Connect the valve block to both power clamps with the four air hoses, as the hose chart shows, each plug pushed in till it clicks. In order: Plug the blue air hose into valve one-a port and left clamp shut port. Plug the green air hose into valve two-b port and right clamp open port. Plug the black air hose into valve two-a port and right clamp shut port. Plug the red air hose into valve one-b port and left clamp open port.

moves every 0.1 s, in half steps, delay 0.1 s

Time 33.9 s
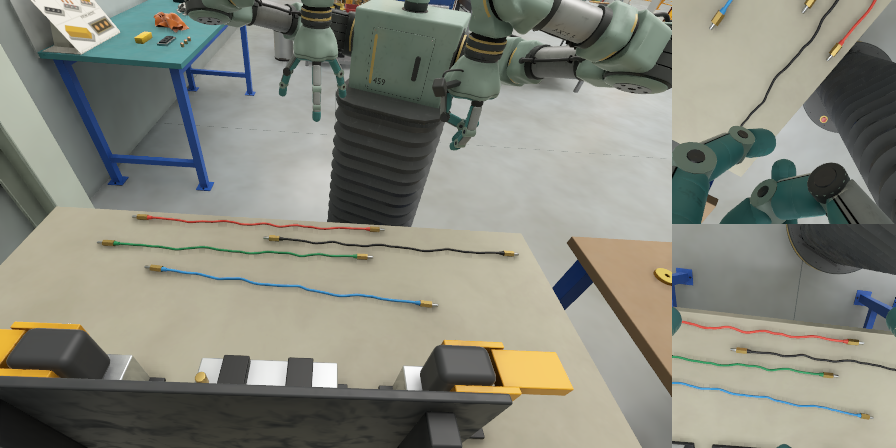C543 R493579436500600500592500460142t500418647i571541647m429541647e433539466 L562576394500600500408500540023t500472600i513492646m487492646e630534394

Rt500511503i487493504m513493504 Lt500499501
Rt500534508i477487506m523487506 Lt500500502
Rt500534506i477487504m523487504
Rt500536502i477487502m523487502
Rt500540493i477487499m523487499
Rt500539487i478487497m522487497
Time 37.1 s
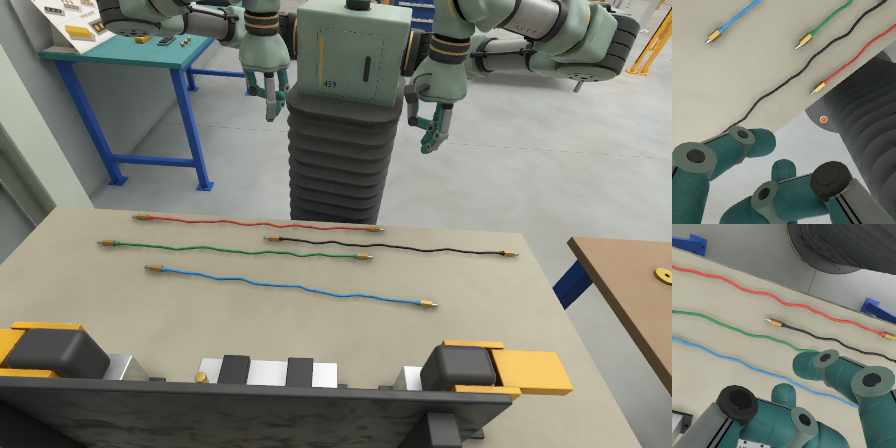C543 R468579414500600500598500482024t500529602i514508647m486508647e403539429 L545576388500600500402500518023t500472602i513492646m487492646e612534403

B533449545
B528456539
B522465531
B515475522
B509485513
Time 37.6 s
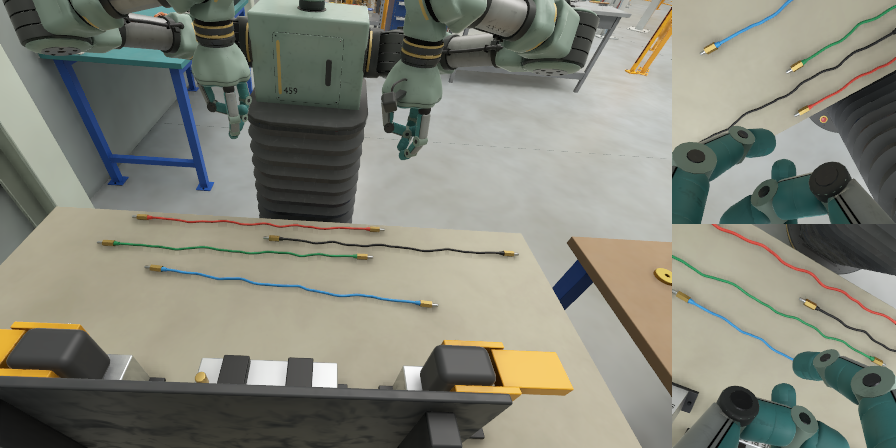C543 R454579396500600501600500496024t500529602i514508647m486508647e389539402 L534576382500600500400500503023t500472603i513492646m487492646e599534407

hold
hold
hold
hold
hold
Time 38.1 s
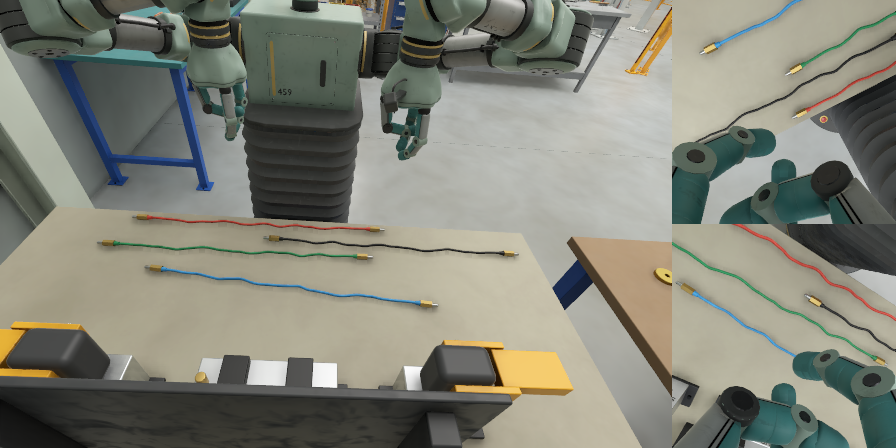C543 R454579394500600500600500499024t500529602i514508647m486508647e387539397 L534576382500600500400500501023t500472603i513492646m487492646e597534408

hold
hold
hold
hold
hold
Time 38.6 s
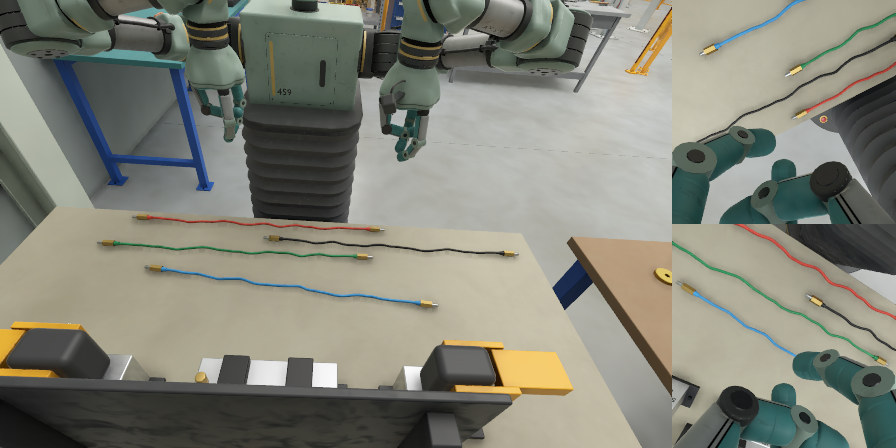C543 R453579393500600500600500499024t500529602i514508647m486508647e386539398 L533576381500600500400500501023t500472602i513492646m487492646e596534407

hold
hold
R496500499 L500500500499492502500
R492502497501500503500 L502502497501482503500
R487506494500502507500 L506506492498466506500
